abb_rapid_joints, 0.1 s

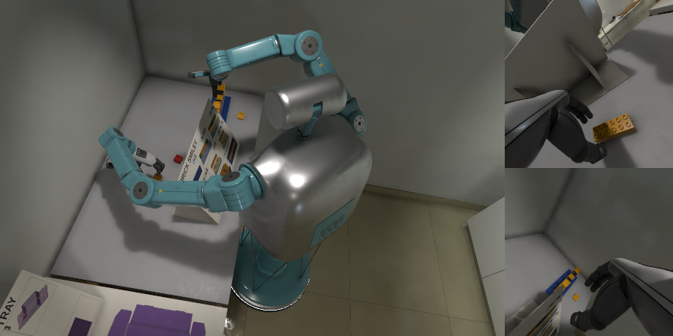R joints 142 -8 -108 78 103 -96 115, 489 38 381, 0 0 -100, 78 -63 0, 52, tips 15 13 125, 21 80 125, 4 80 125. L joints 63 42 -45 57 91 -108 -116, 489 355 75, 0 0 -100, 57 82 0, 52, tips 15 -13 124, 21 -80 125, 4 -80 125. Torso joints 255. Base. Camera -259 552 1232, 38 -40 -83, -60 -79 11
T_ROB_R: MoveAbsJ [142.0,-8.2,-108.0,77.9,102.9,-95.8,115.1], vmax, fine, tool0;
T_ROB_R: g_MoveTo 52.3;
T_ROB_R: Set_thumb [15.3,12.8,124.6];
T_ROB_R: Set_index [21.5,80.4,125.2];
T_ROB_R: Set_middle [3.5,79.8,125.4];
T_ROB_L: MoveAbsJ [62.8,42.2,-44.6,57.2,90.8,-107.9,-115.6], vmax, fine, tool0;
T_ROB_L: g_MoveTo 51.6;
T_ROB_L: Set_thumb [15.2,-13.5,124.2];
T_ROB_L: Set_index [21.0,-80.1,125.1];
T_ROB_L: Set_middle [4.2,-80.0,124.9];
Set_torso [254.6];
Set_base [0.0,0.0,0.0];

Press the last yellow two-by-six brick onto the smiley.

T_ROB_R: MoveAbsJ [141.9,-8.2,-108.0,78.0,102.8,-95.8,115.2], vmax, fine, tool0;
T_ROB_R: g_MoveTo 52.6;
T_ROB_R: Set_thumb [15.4,12.8,124.6];
T_ROB_R: Set_index [21.5,80.6,125.3];
T_ROB_R: Set_middle [3.5,79.9,125.3];
T_ROB_L: MoveAbsJ [65.8,43.1,-52.6,57.5,93.5,-108.9,-122.8], vmax, fine, tool0;
T_ROB_L: g_MoveTo 51.8;
T_ROB_L: Set_thumb [15.4,-13.3,124.2];
T_ROB_L: Set_index [21.0,-80.2,125.1];
T_ROB_L: Set_middle [4.2,-80.6,124.8];
Set_base [-0.1,0.1,0.0];
